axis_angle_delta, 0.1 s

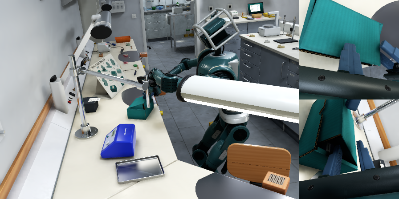R 507 -90 974, 60 76 -25, 40 -1 92, 29. L 506 2 1002, 45 -30 -84, -17 -95 25, 0. Base. Camera 300 1735 1715, 9 -92 -39, -99 -6 -8

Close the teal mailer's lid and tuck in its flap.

right position: -0.6 -1.8 0.2; rotation: -0.76 0.27 -0.59 0.1; gripper: 3.0
left position: -0.1 0.0 -0.3; rotation: 0.49 0.68 0.55 0.2; gripper: 0.0
base: 0.0 0.0 0.0
